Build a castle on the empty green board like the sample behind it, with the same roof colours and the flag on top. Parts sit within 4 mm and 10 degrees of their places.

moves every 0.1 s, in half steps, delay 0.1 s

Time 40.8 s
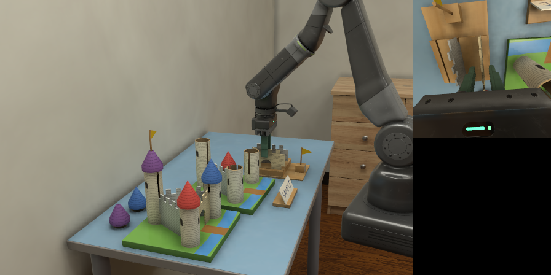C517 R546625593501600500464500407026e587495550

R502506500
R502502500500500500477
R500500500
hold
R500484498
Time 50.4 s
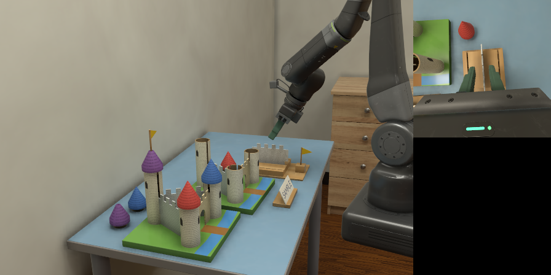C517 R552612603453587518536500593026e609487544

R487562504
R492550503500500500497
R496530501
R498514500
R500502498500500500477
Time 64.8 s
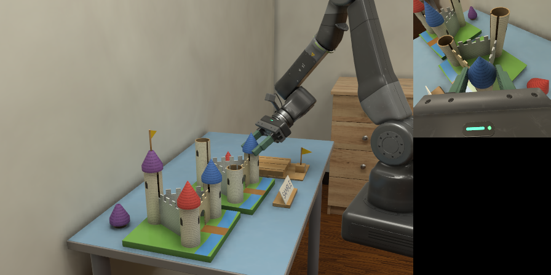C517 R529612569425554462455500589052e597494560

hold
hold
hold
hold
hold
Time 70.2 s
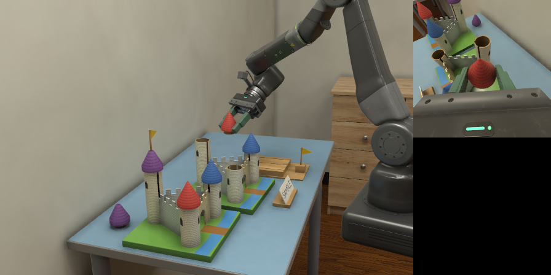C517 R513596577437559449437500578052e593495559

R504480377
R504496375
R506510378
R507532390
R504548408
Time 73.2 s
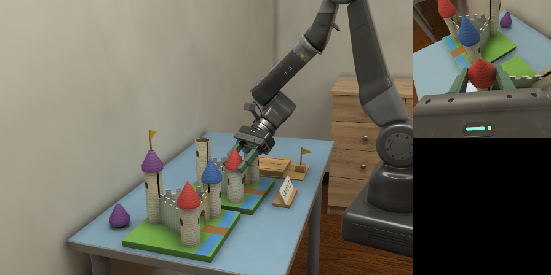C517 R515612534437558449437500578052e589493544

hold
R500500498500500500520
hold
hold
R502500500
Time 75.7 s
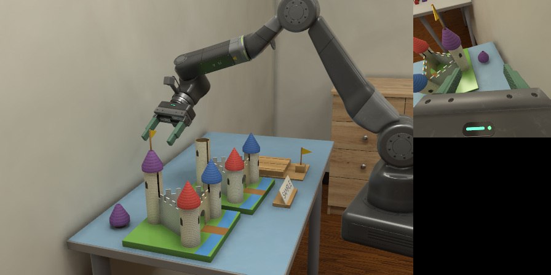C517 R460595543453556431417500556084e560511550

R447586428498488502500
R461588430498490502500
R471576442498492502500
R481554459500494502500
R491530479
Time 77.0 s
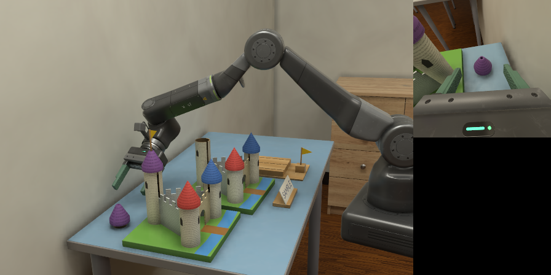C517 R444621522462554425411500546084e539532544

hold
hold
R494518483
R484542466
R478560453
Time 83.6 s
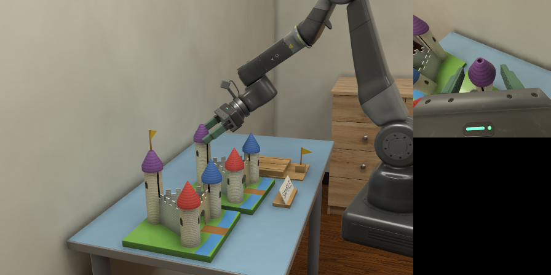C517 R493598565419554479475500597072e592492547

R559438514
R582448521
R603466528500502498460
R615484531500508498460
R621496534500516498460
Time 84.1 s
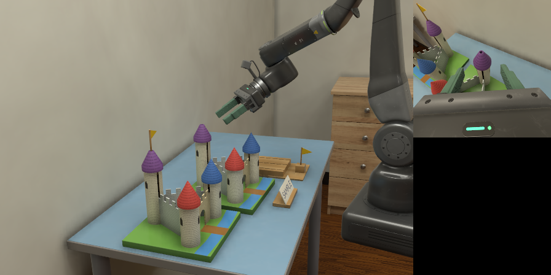C517 R511585570419554479475500597072e611486539

R622504538501524496460
R622512538501530494479
R620522538501534494500
R618536540501538492500
R614550539499538492500
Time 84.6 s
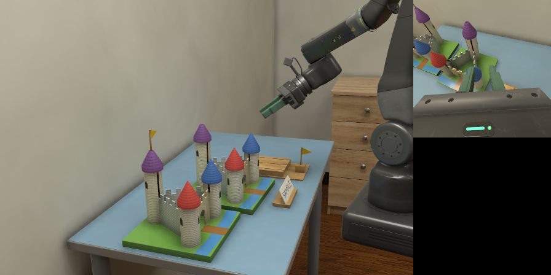C517 R544586580418557498497500600028e627485527

R608566537499538492500
R600578535499536494500
R589582530499534494500
R575582526499528494500
R558568520501520494500
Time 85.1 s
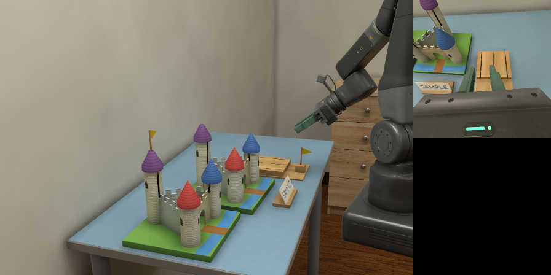C517 R571603589424561523530501595028e626485531

R539546513501514496500
R520524505500508498500
R506510501
hold
R500500500
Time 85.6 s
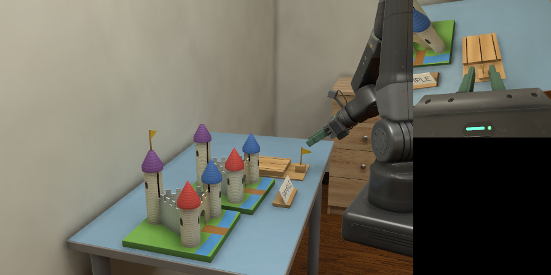C517 R580614592429563531540500591028e624486547

hold
R494508501
R483524506
R474540511500498500500
R470548514
R472542512
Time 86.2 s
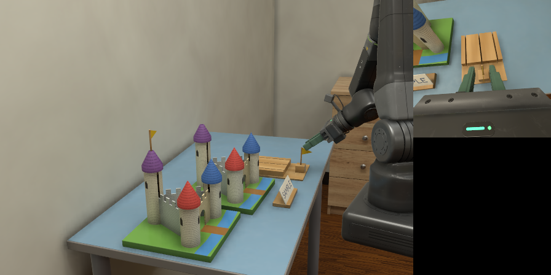C517 R577619593429563531540500592028e623489557

R479532507
R486520502500500500496
R492510501
R496504499500500500472
hold
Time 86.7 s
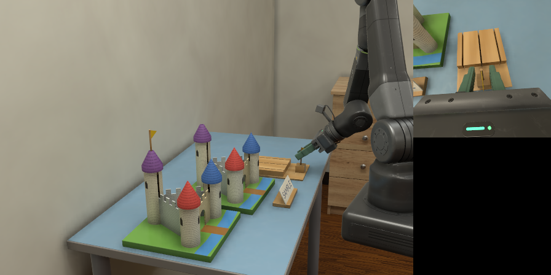C517 R572627596429563531540500592024e619495573

hold
hold
R500492500
R500482500
R500468498
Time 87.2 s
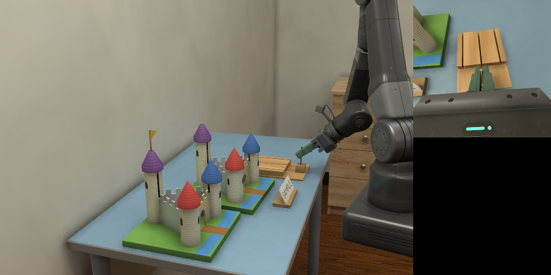C517 R572626596429563531539500592003e619495573

R500456498
R488432496507492505500
R471400490520482515500
R452378482526470520500
R439374476525460522500
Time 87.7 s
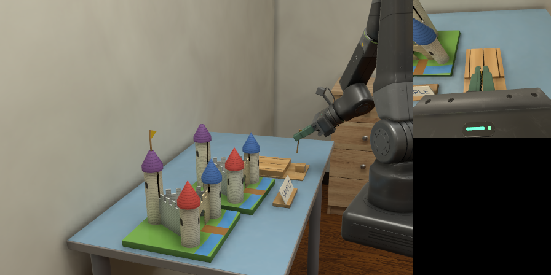C517 R568607595422556530532494595003e622487549

R427382472520452519500
R422392467514446516500
R418406463509442511500
R414424460505440505500
R411444458500440498500
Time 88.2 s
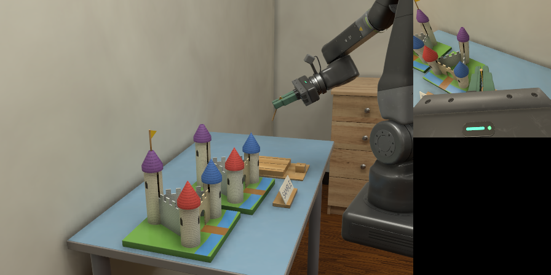C517 R546577585410542491481481596003e625485530

R409460458497440494500
R407474457495442489500
R405486457496442483500
R401494455499444480500
R397500454501446478500
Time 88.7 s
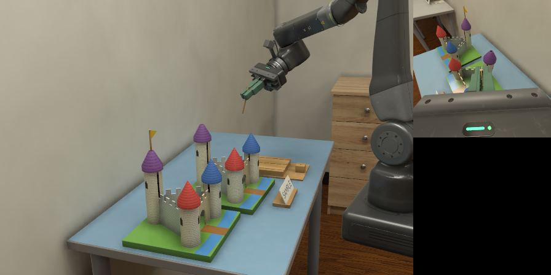C517 R523571575430550449436488576003e614486542

R393502454505448478500
R391502457509452481500
R406502463508464485500
R431502473507476491500
R462498485504488497500
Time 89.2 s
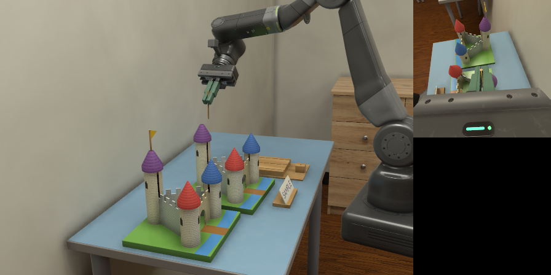C517 R495572564468564430409500542003e584497552

R487496494502496498500
R500498500
hold
hold
hold
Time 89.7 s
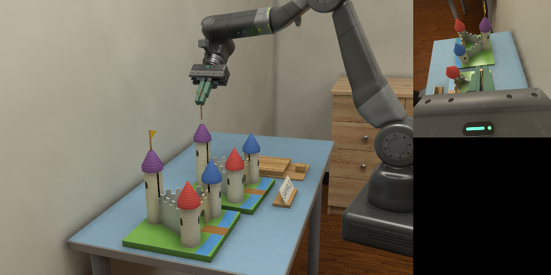C517 R493572563470565430408500540003e582498553

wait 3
R504504501
R504510499
R504514499
R502514498
R502518500
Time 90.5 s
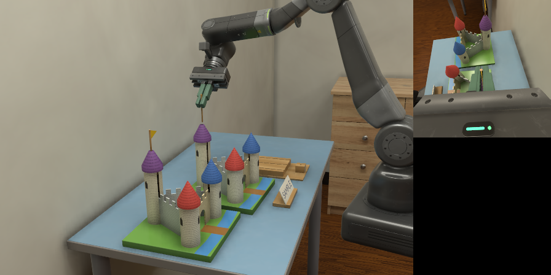C517 R493574563470565430408500540003e581498553

R502524500
R502526500
R502524498
R500520498
R500516498
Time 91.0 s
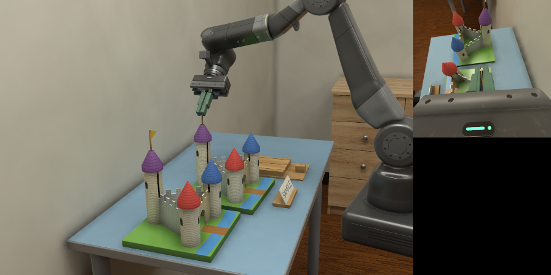C517 R493580563470565430408500540003e579499554

R502512500
R502508500
R502504500
hold
hold
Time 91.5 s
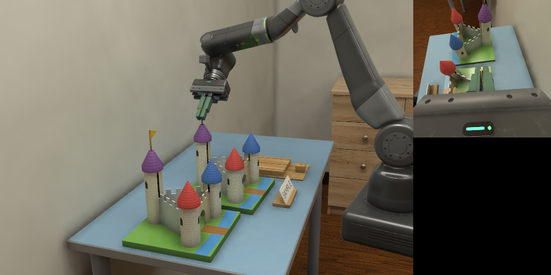C517 R493583563470565430408500540003e578500555

R502498498500500502515
hold
hold
hold
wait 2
R503492504
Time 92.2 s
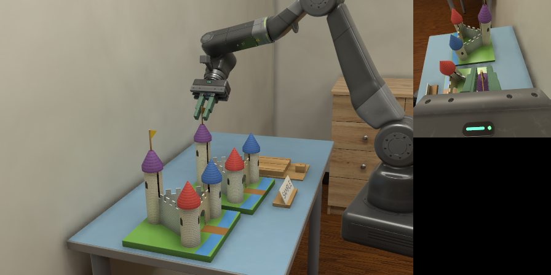C517 R493583563469565430408500540018e578500555

R508480513
R513464522
R514452528
R530442530500500500540
R557432528500500500540
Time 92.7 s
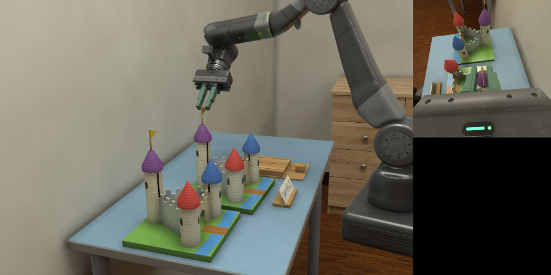C517 R496575568469565430408500540018e581499555

R580428517500500500540
R594434504500500500540
R587450499500500500540
R565464499500498500540
R539478497500498498540
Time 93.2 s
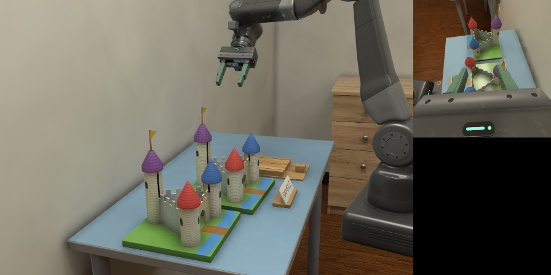C517 R517559571469565430409499540058e597491550

R516490498500500498540
R504498497500500500526
hold
hold
hold
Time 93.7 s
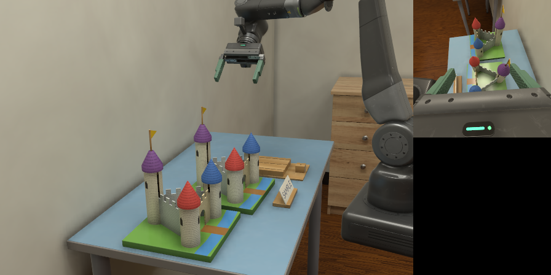C517 R520557571469565430408500540110e601490548

hold
hold
hold
hold
hold
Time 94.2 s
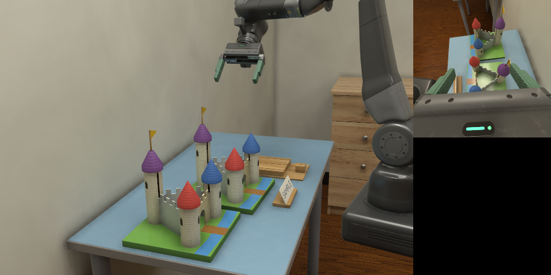C517 R520557571469565430408500540110e601490548

hold
hold
hold
hold
hold
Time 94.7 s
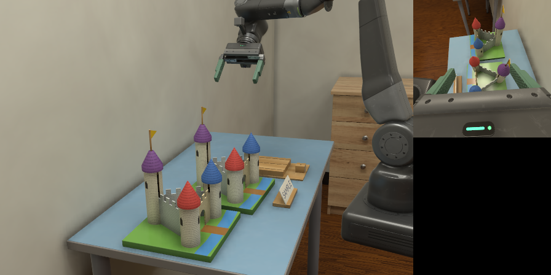C517 R520557571469565430408500540110e601490548

done
